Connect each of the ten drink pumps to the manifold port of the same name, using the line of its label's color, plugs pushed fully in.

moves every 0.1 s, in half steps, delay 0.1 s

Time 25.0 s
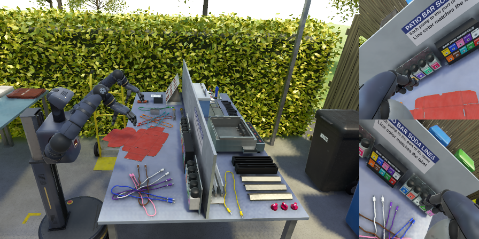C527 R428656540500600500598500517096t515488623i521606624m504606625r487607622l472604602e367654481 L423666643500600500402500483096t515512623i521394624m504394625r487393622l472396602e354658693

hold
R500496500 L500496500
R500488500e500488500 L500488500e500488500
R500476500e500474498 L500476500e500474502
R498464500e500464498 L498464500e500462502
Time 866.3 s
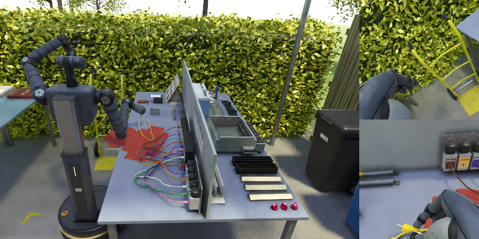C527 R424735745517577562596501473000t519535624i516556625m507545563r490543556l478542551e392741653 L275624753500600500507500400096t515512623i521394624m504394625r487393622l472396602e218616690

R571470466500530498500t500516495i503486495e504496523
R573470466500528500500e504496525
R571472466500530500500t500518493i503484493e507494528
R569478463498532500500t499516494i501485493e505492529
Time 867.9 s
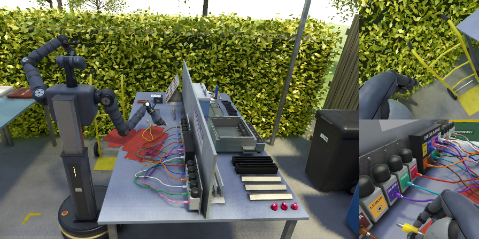C527 R477743701562577515523500403001t518535625i516557625m507546563r490543555l478542550e394740661 L275624753500600500507500400096t515512623i521394624m504394625r487393622l472396602e218616690

R568542483499526506500t500521492i504479491e521478554
R568538492499522506500t500524490i505476489
R563526497499514504500t501527488i506473487
R551514501500506502500t501530486i506470484
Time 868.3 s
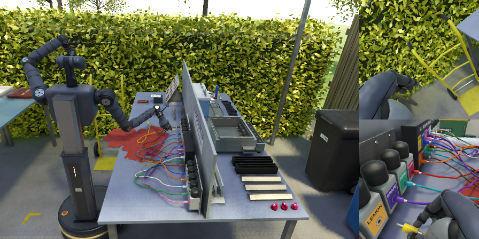C527 R491752697560580503505500400001t518535624i516557625m507546563r490543555l478542550e399735672 L275624753500600500507500400096t515512623i521394624m504394625r487393622l472396602e218616690

R526506501500502500500t502533484i507468482
R508500499t501530486i506470484
Rt500522491i504477490m500500499
R498498500t499514495i503484494
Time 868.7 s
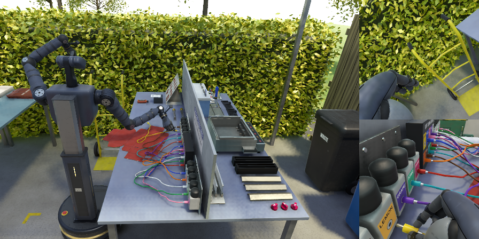C527 R497754698560580502503500400000t518536624i516557625m507546563r490543555l478542550e405732675 L275624753500600500507500400096t515512623i521394624m504394625r487393622l472396602e218616690

hold
hold
R508500501
R516500503500498500500
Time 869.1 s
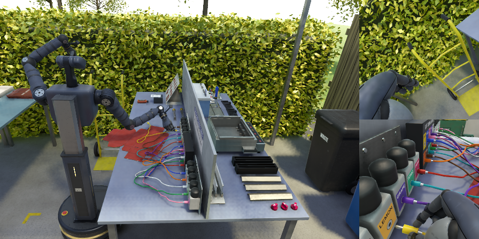C527 R497754698560580502503500400001t517535624i517557626m507546562r490543555l478542550e404732675 L275624753500600500507500400096t515512623i521394624m504394625r487393622l472396602e218616690

R512498502
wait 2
R500500500
hold
R502500500502500502500
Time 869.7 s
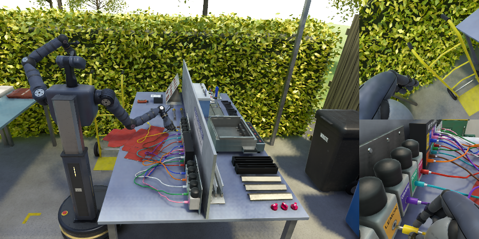C527 R499753698560580502504500400001t517535624i517557626m507546562r490543555l478542550e406731675 L275624753500600500507500400096t515512623i521394624m504394625r487393622l472396602e218616690

R506500499
R509500497500500502500
R510500500t502515495m500499501
R512498502
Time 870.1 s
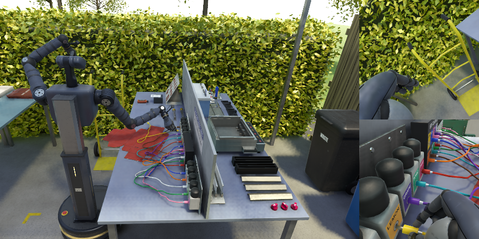C527 R500754698559581503504500400001t517535624i517557626m507546562r490543555l478542550e407730676 L275624753500600500507500400096t515512623i521394624m504394625r487393622l472396602e218616690

R514498502
Rt502518493i503480491
Rt503522491i504477489
Rt504525489i505474487
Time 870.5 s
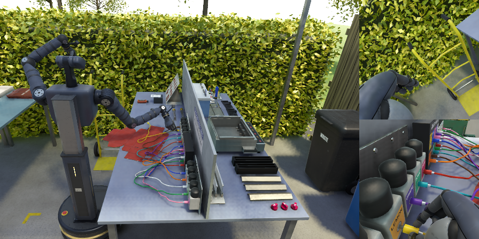C527 R501753698559581502504500400001t516535624i516557625m507545563r490543555l478542550e409729676 L274624753500600500507500400096t515512623i521394624m504394625r487393622l472396602e218616690

Rt504528487i506472485
Rt505531485i507469483
Rt505532485i507468482
R508500499
hold
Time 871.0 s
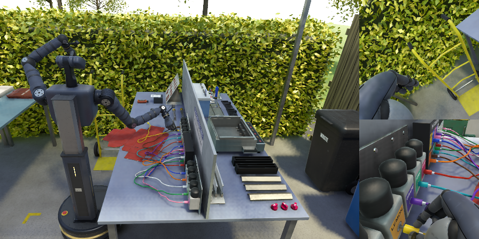C527 R501753698559581502504500400000t516536624i516556625m507545563r490543555l478542550e409729676 L274624753500600500507500400096t515512623i521394624m504394625r487393622l472396602e218616690

R512502500
R514502500
hold
hold
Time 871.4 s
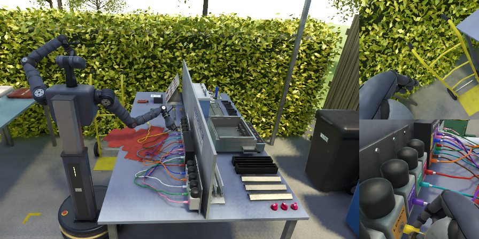C527 R502753698558581502504500400000t516536624i516556625m507545563r490543555l478542550e409729677 L274624753500600500507500400096t515512623i521394624m504394625r487393622l472396602e218616690

hold
R512502500
hold
R512502500
hold
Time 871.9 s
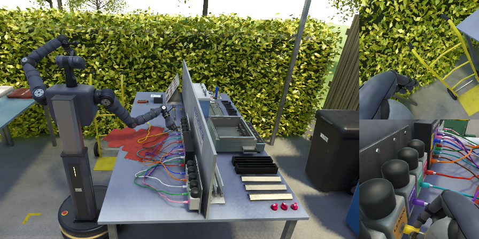C527 R503753698558581502504500400000t516536624i516556625m507545563r490543555l478542550e410729677 L274624753500600500507500400096t515512623i521394624m504394625r487393622l472396602e218616690

hold
R502508502500502498500t503517494i503483493
R493510505500506498500t501500500i500499500
R495510503t499499500i500501500
Rt499498500i500502500
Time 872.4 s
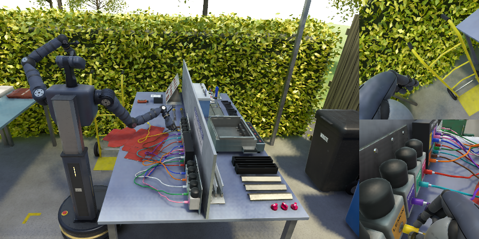C527 R502754698559580501502500400001t517535624i516557625m507545563r490543555l478542550e409729677 L275624753500600500507500400096t515512623i521394624m504394625r487393622l472396602e218616690

R496506501t499498499
hold
Ri500500499
R500502500t499500500
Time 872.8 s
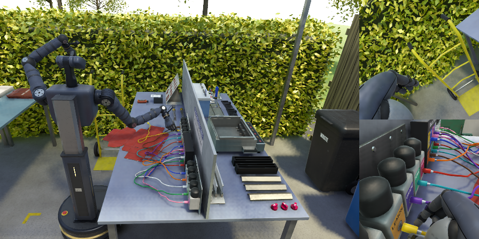C527 R502754698559581501501500400005t517533624i516560626m507545563r490543555l478542550e409729677 L275624753500600500507500400096t515512623i521394624m504394625r487393622l472396602e218616690

Rt499502501m499499511r500497511l501497509
Ri500501500
Rt499503500i499502500
Rt500505499i500496499
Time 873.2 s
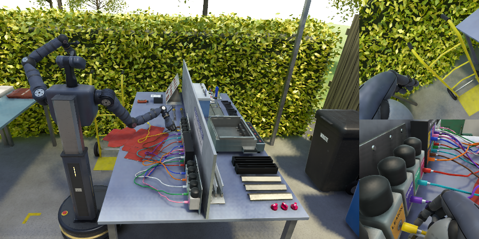C527 R502755699559581501501500400004t516533624i516561625m506543571r490540563l479539557e409729677 L275624753500600500507500400096t515512623i521394624m504394625r487393622l472396602e218616690

Rt501517493i502483494m500500499r500501498l500501499
Rt503529487i505472487m500500497r500500497l501500497
Rt503532484i506469484
Rm500500497r500500497l501500497
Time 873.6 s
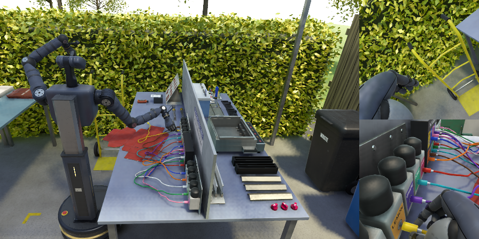C527 R502755699559581501501500400001t516536624i516560625m506544573r490540565l479539559e409729677 L275624753500600500507500400096t515512623i521394624m504394625r487393622l472396602e218616690

Rm500500497r500500497
R506498503500502500500m500500497l500500498
R513496504500506500500t504530485m500500497r500500497l500500498
R521496508500514500500
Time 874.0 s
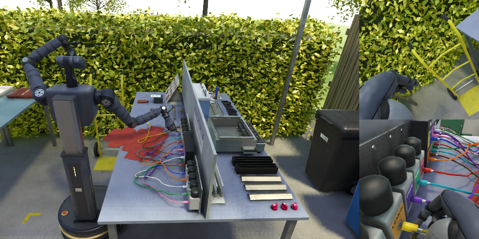C527 R502755699559581501500500400000t515538623i516560625m506544569r490540561l479539555e409728678 L275624753500600500507500400096t515512623i521394624m504394625r487393622l472396602e218616690

R527498511500518500500t505529486m500500497r500501497l500501498
R529498511500516498500
R531500509500512498500m500500497r500501498l500501498
R533500510500506498500
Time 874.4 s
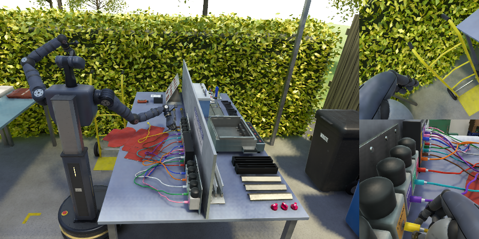C527 R503754700557582493488500401000t512540622i515562625m506544565r490541558l479540553e414722683 L274624753501600500507500400096t515512623i521394624m504394625r487393622l472396602e218616690

R533500510
R531500507m500501499r499501499l500501499
hold
hold
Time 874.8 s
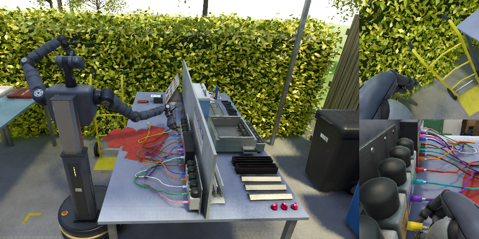C527 R505754701557582490484499401000t509543621i515565625m506544563r490541557l479541551e417719686 L273624753501600500507500400096t515512623i521394624m504394625r487393622l472396602e218616690

Rt509523488r500502499l500501500
R519504505503494496500
R506504499503484496500t509521489i507465484
R493504493500476498500t509521490i506466485
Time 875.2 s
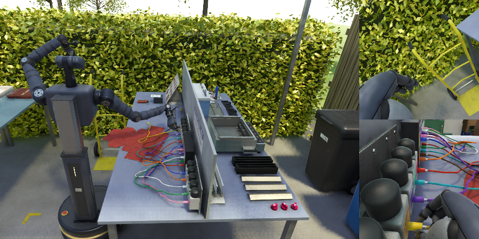C527 R505754700557581491484500401000t509544621i515565625m506545563r490543556l478542551e417719685 L274624753500600500507500400096t515512623i521394624m504394625r487393622l472396602e218616690

R495504493500482500500
R498502498500492500500t506524488i506470486
R506502503i504471487
R513502506500502500500
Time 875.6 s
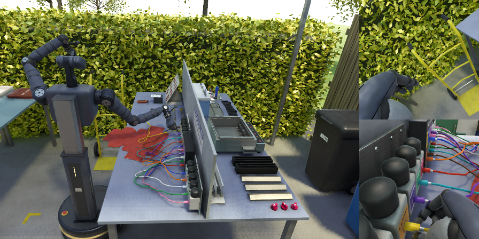C527 R504754699558581498496501400000t513540622i516562625m506545563r490543556l478542551e412725681 L275624753500600500507500400096t515512623i521394624m504394625r487393622l472396602e218616690

hold
hold
Rt505524489
hold
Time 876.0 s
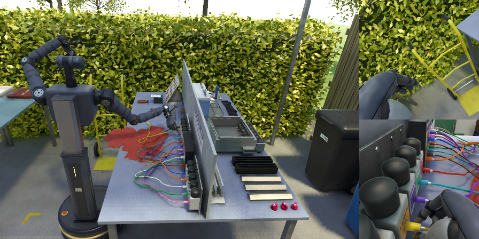C527 R504754700558581497494500400000t512541622i517563625m506545563r490543556l478542551e413724682 L274624753500600500507500400096t515512623i521394624m504394625r487393622l472396602e218616690

Rt504518492i503477491
R508502499500494498500t501506498i500492498
R505502497500490498500t500499500i499501500
R503500494500488498500t500498500i499502500
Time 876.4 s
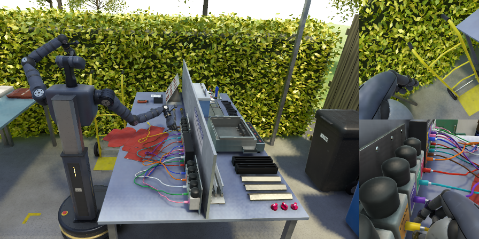C527 R504754700559581498496501400000t512540622i517564626m506545563r490543556l478542551e412725681 L274624753500600500507500400096t515512623i521394624m504394625r487393622l472396602e218616690

R499500492500488500500t500497500i500503500
Ri501502500
R499500496i501500500
R498500498i500498500
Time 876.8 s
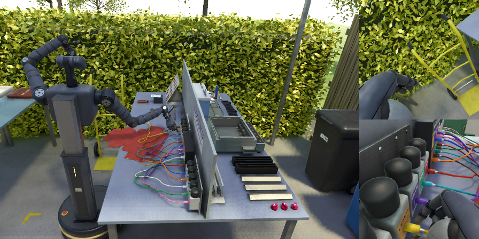C527 R504754699559581502503501400005t511536623i516567626m506545563r490543556l478542551e410728678 L275624753500600500507500400096t515512623i521394624m504394625r487393622l472396602e218616690

Rt501502499
hold
Rt500503499
R494488499500496500500
R482470499498490498500t500504499
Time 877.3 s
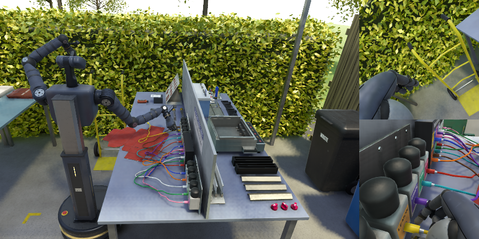C527 R504754699559581502503501400004t512535622i517565626m506545563r490543556l478542551e410728678 L275624753500600500507500400096t515512623i521394624m504394625r487393622l472396602e218616690

R469460503499484494500
R458462511502480490500t501496501m500499503r500498502l500499502
R456472521502474490500t502493502i499500500m500499507r500499503e461530465
R457488527501470494500t502492502m500498507r500498507l501498506
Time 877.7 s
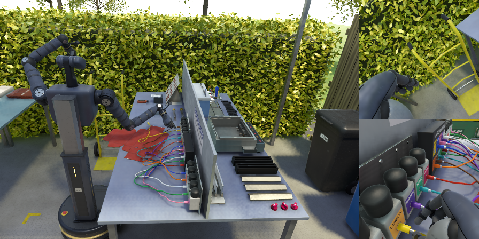C527 R497746701562578511517501401003t512537622i516565626m506544564r490542557l478542552e404733674 L275624753500600500507500400096t515512623i521394624m504394625r487393622l472396602e218616690

R460496532500466498500t502494502m500498504r500500505l501499503
R460498532500464498500m500500505r500499503l501498504
R458498533500464500500m500501504r500500502l501499503
R453496536500466500500r500500502e480514466
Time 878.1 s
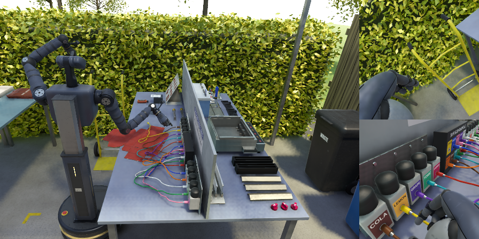C527 R488745707559576525539500408009t514530624i516565626m506542570r490542562l479540556e396738666 L275624753500600500507500400096t515512623i521394624m504394625r487393622l472396602e218616690

R450494542500466500500r500500502l500500502e498510455
R445496545500464500500r500500502e499508457
R450496542500464500500m500500501l500500501e501506462
R455496537500466500500r500499501e505504462
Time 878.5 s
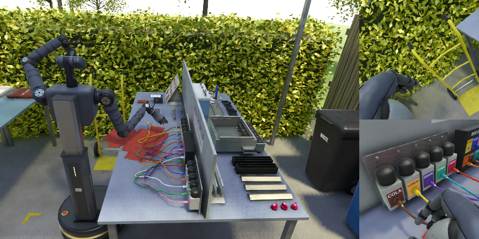C527 R475744718549577541565500424010t514529625i516565626m506543574r490541565l479539559e394740657 L275624753500600500507500400096t515512623i521394624m504394625r487393622l472396602e218616690

R462498532500464500500r500499501e502504464
R465504526500464500500e498504463
R468510523502466500500e499502461
R470514521502466500500
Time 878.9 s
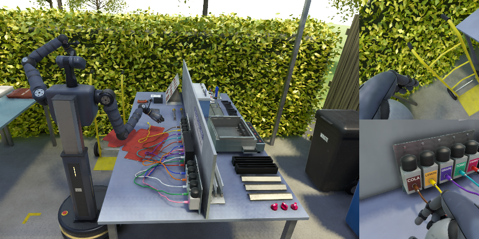C527 R466744725537577553583499444010t514529625i516565626m506543574r490540566l479539559e394741649 L275624753500600500507500400096t515512623i521394624m504394625r487393622l472396602e218616690

R472518521500464500500
R472518521500464500500
R472516520500464500500
R472516520500464500500
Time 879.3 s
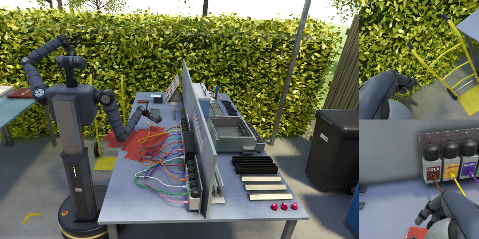C527 R459748730521577561595500468010t515529625i516565626m506543574r490540566l479539559e395741641 L275624753500600500507500400096t515512623i521394624m504394625r487393622l472396602e218616690

R472518521500466500500e523490463
R472518521500466500500
R472516521500464502500
R472516521502464502500
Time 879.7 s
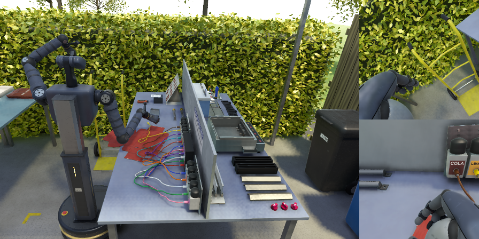C527 R453751735506577564600499491010t515529625i516565626m506543574r490540566l479539559e399739633 L275624753500600500507500400096t515512623i521394624m504394625r487393622l472396602e218616690

R472518521502464500500
R474518522500464500500
R474518524500466500500
R472516523500466500500e547474488
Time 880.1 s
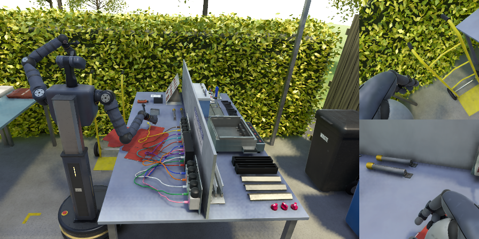C527 R445756740486577563598500522010t515529625i516565626m506543574r490540566l479539559e406736628 L275624753500600500507500400096t515512623i521394624m504394625r487393622l472396602e218616690

R470516523500464500500
R471516525500464500500
R474516522498468500500
R478512519494476497500
